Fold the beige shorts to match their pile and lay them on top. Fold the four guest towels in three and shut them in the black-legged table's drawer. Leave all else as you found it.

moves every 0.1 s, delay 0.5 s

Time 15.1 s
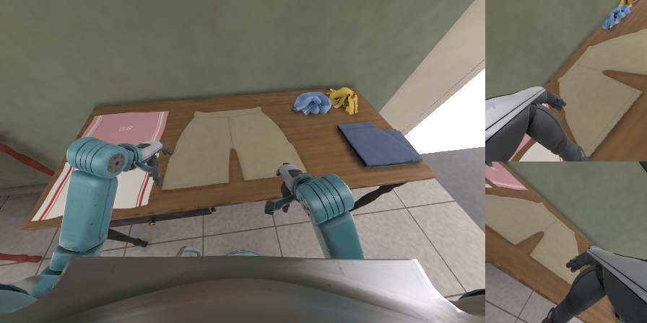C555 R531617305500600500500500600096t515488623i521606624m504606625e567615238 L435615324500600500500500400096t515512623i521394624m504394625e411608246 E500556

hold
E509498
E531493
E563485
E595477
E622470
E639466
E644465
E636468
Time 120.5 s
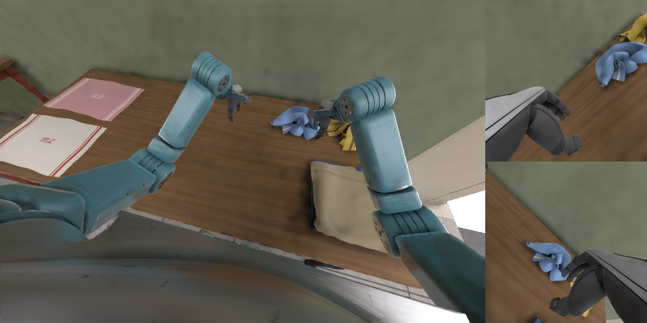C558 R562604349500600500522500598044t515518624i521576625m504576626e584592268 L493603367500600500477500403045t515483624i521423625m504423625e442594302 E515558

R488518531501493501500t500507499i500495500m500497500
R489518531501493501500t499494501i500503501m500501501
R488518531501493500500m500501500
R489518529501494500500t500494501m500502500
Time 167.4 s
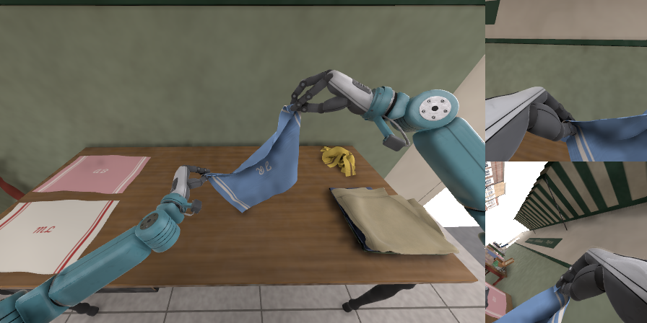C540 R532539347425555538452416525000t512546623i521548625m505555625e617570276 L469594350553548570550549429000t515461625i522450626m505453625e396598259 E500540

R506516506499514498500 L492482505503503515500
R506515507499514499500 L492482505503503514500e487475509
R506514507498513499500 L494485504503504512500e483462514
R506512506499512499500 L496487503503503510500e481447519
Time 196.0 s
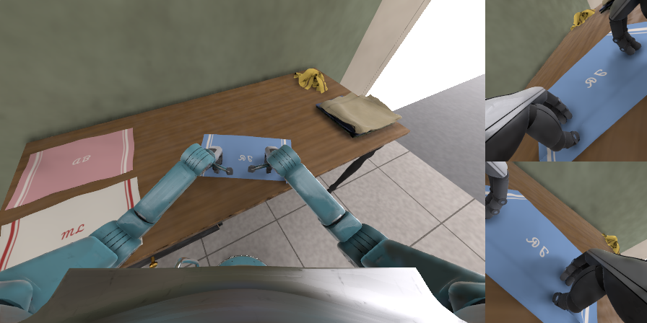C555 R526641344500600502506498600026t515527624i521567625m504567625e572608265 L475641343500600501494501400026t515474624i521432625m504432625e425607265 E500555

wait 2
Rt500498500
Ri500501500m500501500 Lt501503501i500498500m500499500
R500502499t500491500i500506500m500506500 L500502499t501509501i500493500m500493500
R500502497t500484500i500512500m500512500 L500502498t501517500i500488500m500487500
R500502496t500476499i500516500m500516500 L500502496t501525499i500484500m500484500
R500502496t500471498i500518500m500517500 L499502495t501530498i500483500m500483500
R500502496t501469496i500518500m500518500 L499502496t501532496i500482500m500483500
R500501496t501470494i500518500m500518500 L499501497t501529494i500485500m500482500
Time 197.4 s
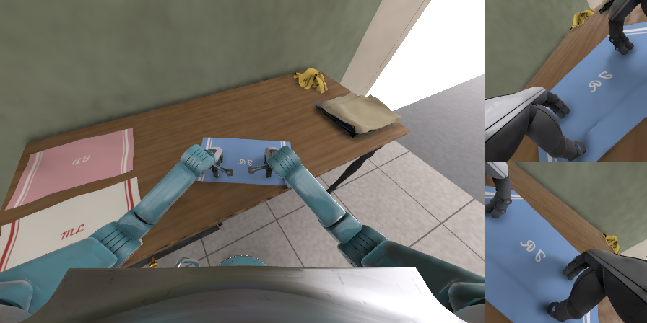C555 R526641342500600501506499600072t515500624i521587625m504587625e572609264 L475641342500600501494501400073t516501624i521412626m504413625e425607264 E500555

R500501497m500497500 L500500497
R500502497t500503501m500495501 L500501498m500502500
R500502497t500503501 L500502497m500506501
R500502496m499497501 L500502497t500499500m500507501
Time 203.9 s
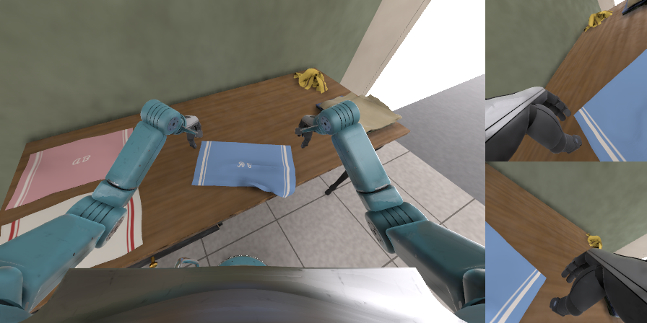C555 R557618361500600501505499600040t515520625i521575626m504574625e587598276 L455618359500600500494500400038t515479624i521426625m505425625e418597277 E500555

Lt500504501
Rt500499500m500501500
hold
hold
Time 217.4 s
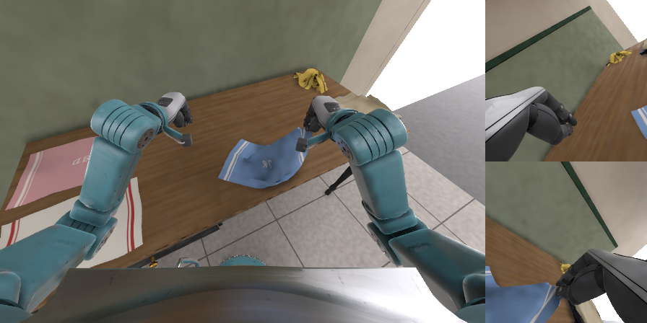C555 R547582341502591542505458591000t515538624i522549625m504546624e588600271 L460585348503592539493540408003t511463622i524447626m502442627e414599272 E500555

L514513510497504501500
L513513510496504501500t501499501
L513513510496504500500m500501500
L513513510497504500500t501499501
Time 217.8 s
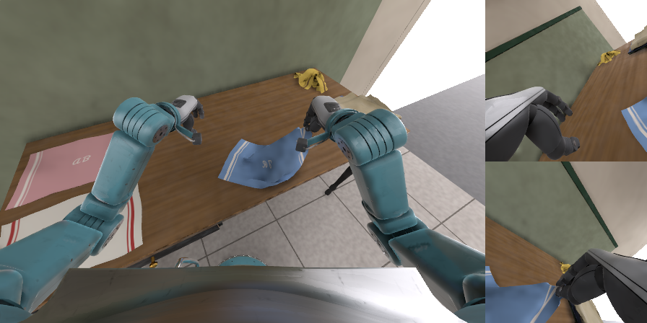C555 R547582341502591542505458591000t515538624i522549625m504546624e588600271 L465591351504594535486535407044t512483623i523424627m503424626e417599274 E500555

L513513509497504501500
L513513509497504501500t501499500i499501499m500500499
L513513510497505501500
L513513510497505501500t501500500
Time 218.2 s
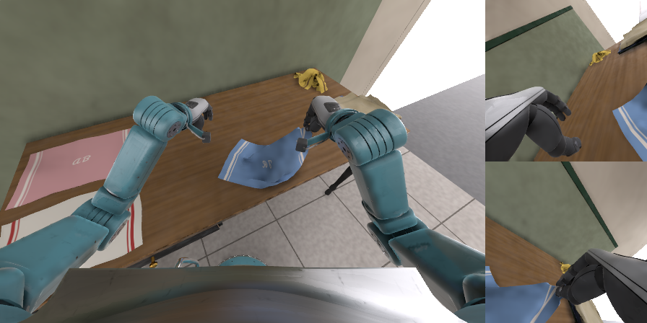C555 R547582341502591542505458591000t515538624i522549625m504546624e588600271 L471596356504596529480530407044t513483624i522424626m504424626e420598277 E500555

L513513510496504501500
L513512510497504501500
L514513509497504500500
L513513509497504500500
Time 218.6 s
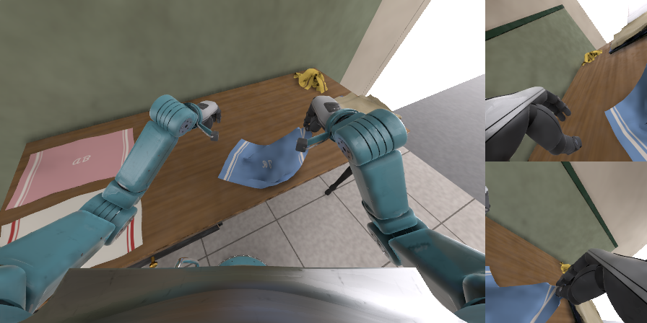C555 R547582341502591542505458591000t515538624i522549625m504546624e588600271 L476602360505597524474525407042t514482624i521425625m504425625e424597280 E500555

L513513510497504501500e504491511
L514513510497504501500e501487514
L512513510497504501500
L512513510496504501500
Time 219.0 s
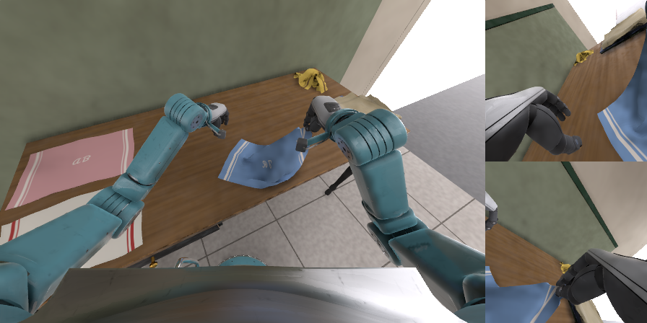C555 R547582341502591542505458591000t515538624i522549625m504546624e588600271 L482608364505598519468520407042t515482624i521425625m504424625e428595283 E500555

L513512510496504501500
L514512509497505500500
L513513509497505500500
L511515507498504501500
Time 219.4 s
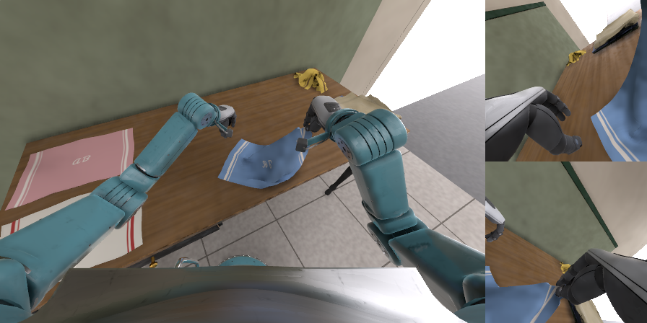C555 R547582341502591542505458591000t515538624i522549625m504546624e588600271 L488613368504599514462514409042t515482624i521425625m504424625e430591288 E500555

L510515505498503501500
L509516503498503501500
L508516503499504501500
L508517503499504501500
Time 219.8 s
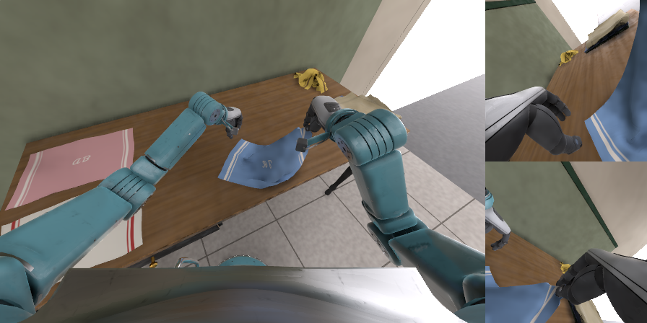C555 R547582341502591542505458591000t515538624i522549625m504546624e588600271 L493619371504600508456509411042t515482624i521425625m504424625e435588291 E500555

L509516503498503501500
L509516503498503501500
L507516503499503501500
L504516501
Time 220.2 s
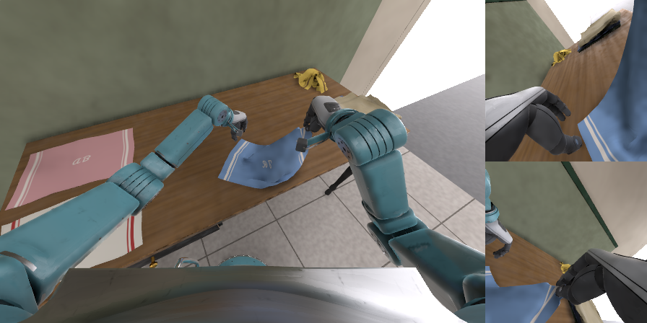C555 R547582341502591542505458591000t515538624i522549625m504546624e588600271 L497625373502600505451506413042t515482624i521425625m504424625e440587293 E500555

L502516500500501500500
L500517500
L500515500
L500509500
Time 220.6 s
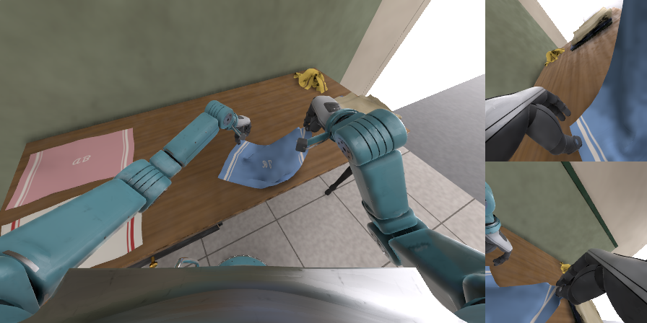C555 R547582341502591542505458591000t515538624i522549625m504546624e588600271 L500632374501600502447503415042t515482624i521425625m504424625e445585294 E500555

hold
hold
hold
L500501500
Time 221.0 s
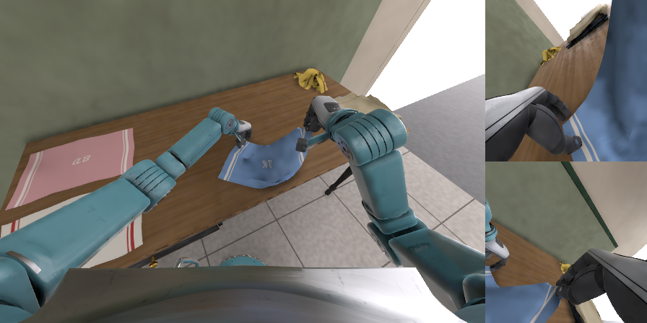C555 R547582341502591542505458591000t515538624i522549625m504546624e588600271 L501639374501600502446502416042t515482624i521425625m504424625e447585293 E500555

L500502500
L500503500
L500504500
L500504500
L500504500
R500500501
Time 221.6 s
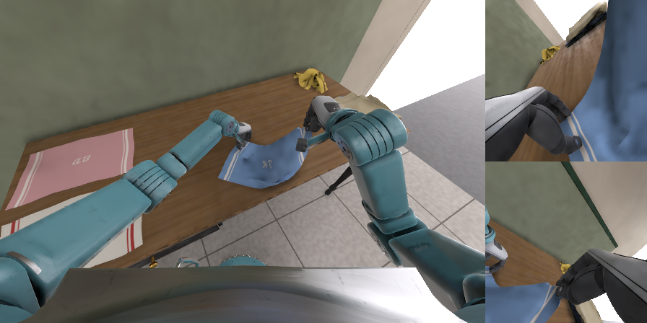C555 R547582341502591542505458591000t515538624i522549625m504546624e588600271 L501640374501600502446503416042t515482624i521425625m504424625e448586293 E500555

Lt501499500
hold
hold
hold
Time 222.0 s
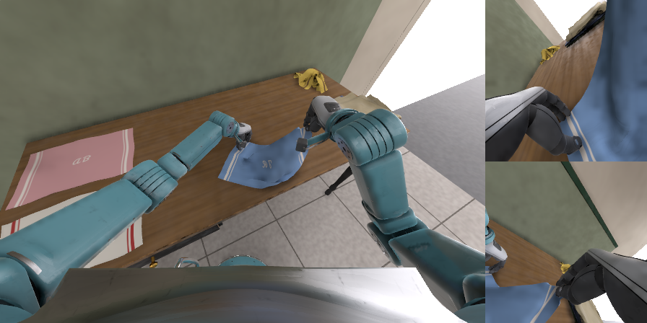C555 R547582341502591542505458591000t515538624i522549625m504546624e588600271 L501641375501600502446503416042t515482624i521425625m504424625e448585294 E500555

hold
Lt501497500i500503500m500503500
Lt501495500i500504500m500504500
Li500504500m500504500
Li500504500m500504500
Lt501496500i500504500m500504500
Lt500496500i500504500m500504500
Lt500495500i500504500m500504500
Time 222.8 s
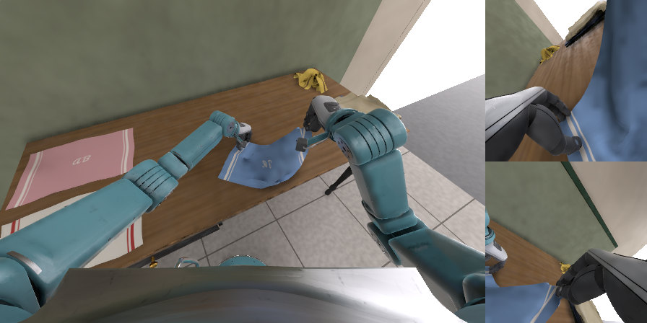C555 R547582341502591542505458591000t515538624i521549625m504546624e588600271 L501641375501600502446502416040t514482624i521427625m504427625e448585294 E500555

Li500504500m500504500
Lt501495500i500504500m500504500
Lt501495500i500504500m500504500
Lt501494500i500504500m500504500
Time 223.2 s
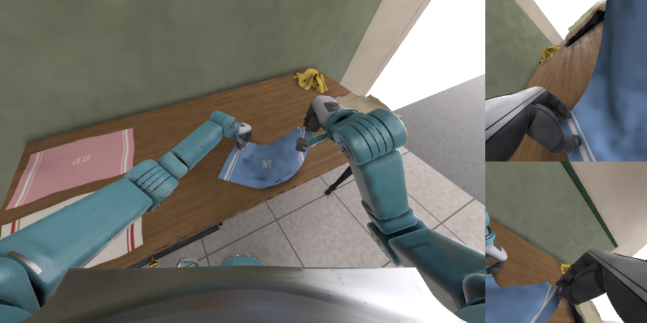C555 R547582341502591542505458591000t515538624i521549625m504546624e588600271 L501641375501600502446502416032t515479624i521432625m504432625e448585294 E500555

Lt501494500i500504500m500504500
L499503500t500494500i500504500m500504500
Lt500494500i500504500m500504500
L499504500t500494500i500505500m500505500
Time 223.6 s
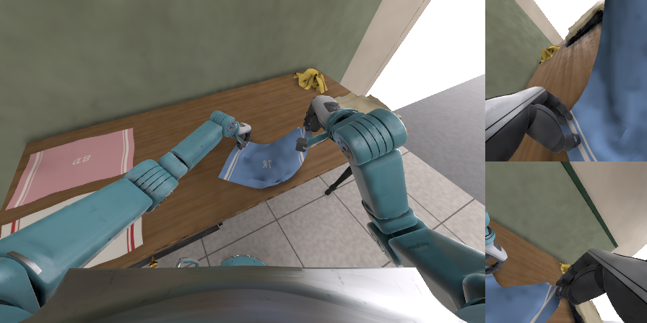C555 R547582341502591542505458591000t515538624i521549625m504546624e588600271 L501641375501600502446502416025t515477625i521437625m504436625e448585294 E500555

Lt500494500i500505500m500505500
Lt500493500i500505500m500505500
Lt500493500i500505500m500505500
Lt500493499i500505499m500505500
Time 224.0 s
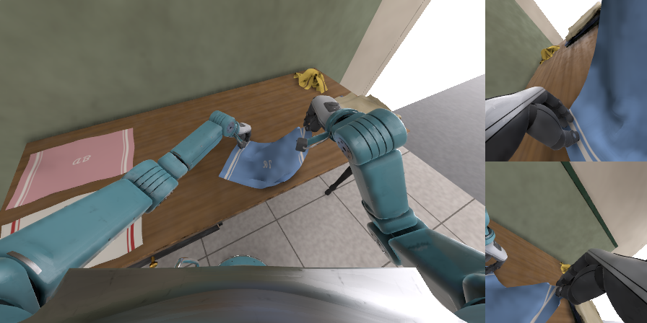C555 R547582341502591542505458591000t515538624i521549625m504546624e588600271 L501641375501600502446502416014t515471625i521442625m504441625e448585294 E500555

Lt501493499i500506499m500505500
Lt501493500m500505500
hold
Lt501493499
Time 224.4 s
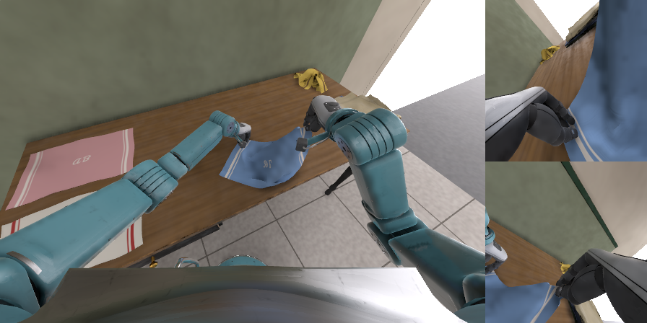C555 R547582341502591542505458591000t515538624i521549625m504546624e588600271 L501641375501600502446503416002t515465625i521447626m504447625e448585294 E500555

L499504500i500502499
Lt502481492i499512495m501506496
Lt504468484i497521490m501511494
Lt506461478i496526486m502513492
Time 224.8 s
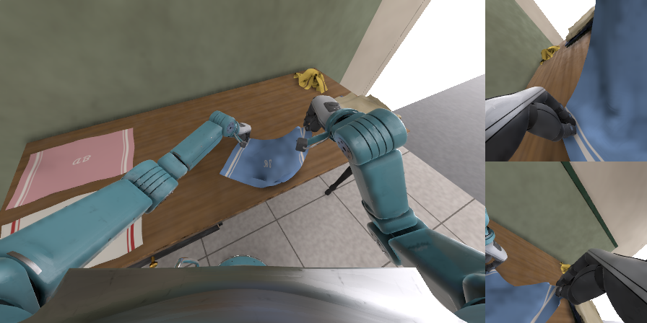C555 R547582341502591542505458591000t515538624i521549625m504546624e588600271 L501641375501600502446503416000t514461626i521450625m504453626e448585294 E500555

Lt506464479
L499503500
L499503500
Lt507466480
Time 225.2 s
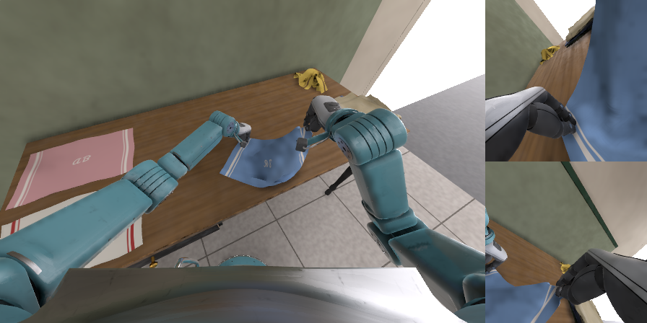C555 R547582341502591542505458591000t515538624i522549625m504546624e588600271 L501641375501600502446503416000t515456624i523451625m505454625e448586293 E500555

hold
hold
hold
hold
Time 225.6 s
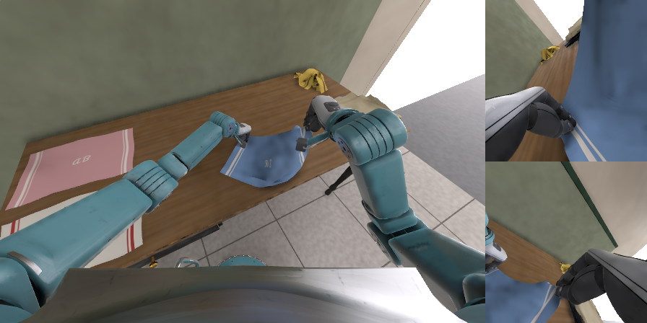C555 R547582341502591542505458591000t515538624i521549625m504546624e588600271 L501641375501600503446503416000t513454623i522452625m504455624e448586293 E500555

hold
hold
hold
hold
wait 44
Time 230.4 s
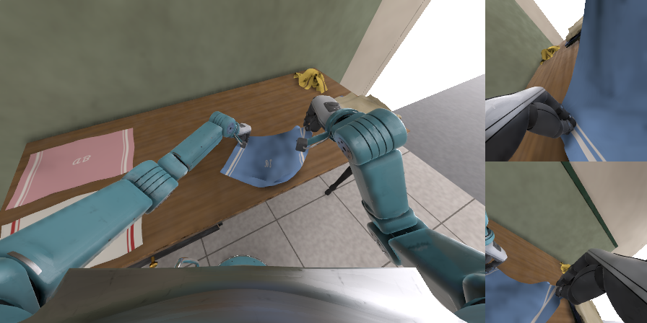C555 R547582341502591542505458591000t515538624i521549625m504546624e588600271 L501641375501600503446503416000t513454623i521452625m504455624e448586293 E500555

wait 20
L499499500
L499497500
L499495501e494496503
L499493501e493495505
L499492501
L500493501
Lt502503501i500497501m500494501
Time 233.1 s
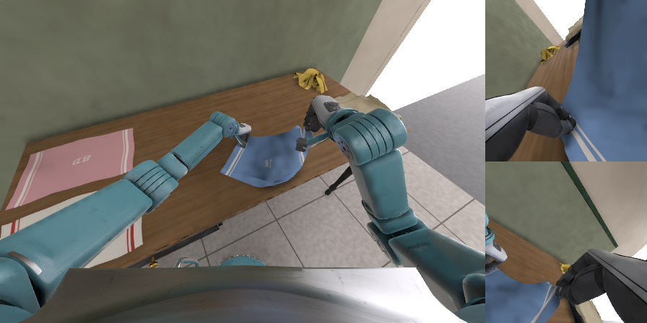C555 R547582341502591542505458591000t515538624i522549625m504546624e588600271 L501641374501600502446503416000t513454623i521452625m504455624e448586293 E500555

hold
L500500500
Lt501494498i499506498m500500499
Lt501493497i499507497
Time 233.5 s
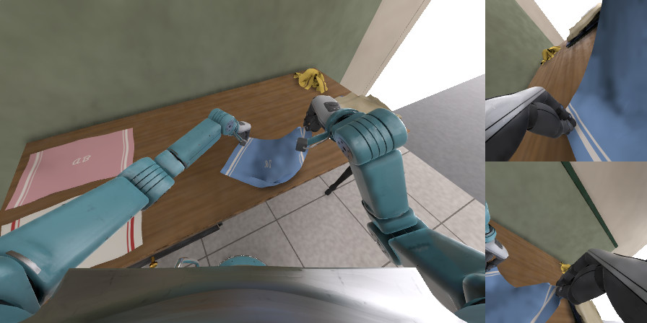C555 R547582341502591542505458591000t515538624i522549625m504546624e588600271 L501638375501600503446503416000t513454623i521452625m504455624e446584295 E500555

Lt501496498i499504498m500499500
L500500501t501509501i501490502m500489503
L501500502500499500500t500528501i502473502m499473503
L501500503t501534501i502470501m499471502
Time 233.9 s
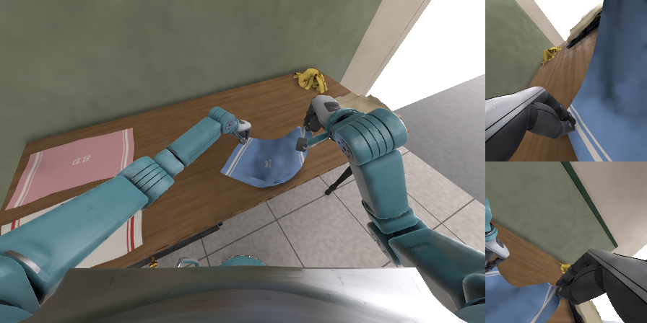C555 R547582341502591542505458591000t515538624i521549625m504546624e588600271 L501637375501600502446503416000t514456624i522448626m504451625e446584295 E500555

L501500503500499500500t500529500i499475499m500475499
L500500503499499500500t500516499i498487498m501486498
L501500503499498500500
L501499503
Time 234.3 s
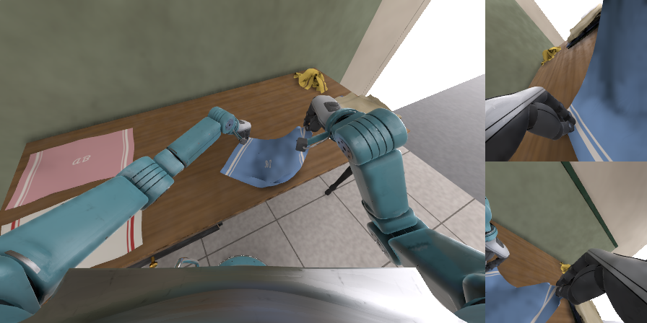C555 R547582341502591542505458591000t515538624i522549625m504546624e588600271 L501637375501600502447503416000t514459624i522444627m503445626e446584295 E500555

L501500502t501500500i499500499m501500500e501495503
L501500502500499500500e500494504
L501500503e500494504
L501500503500499500500e501495504
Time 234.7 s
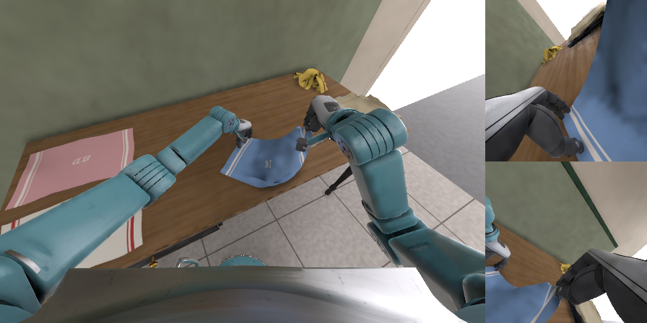C555 R547582341502591542505458591000t515538624i522549625m504546624e588600271 L501637376501600502448502415061t514491624i522415626m503415626e448582296 E500555

L501500503500499500500e502495503
L500500503500499500500e502494503
L501500502e502495503
L500501501e501496502
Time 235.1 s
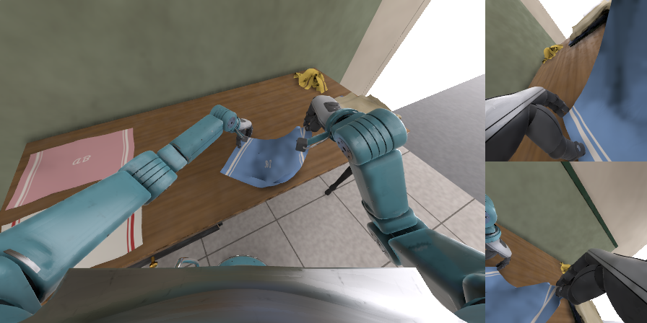C555 R547582341502591542505458591000t515538624i521549625m504546624e588600271 L501637378501600501450502414062t515492624i521415625m504415626e448580297 E500555

L500502500e500497502
L500502500500499500500e499498502
L500503500e500498502
L500503500e500498502
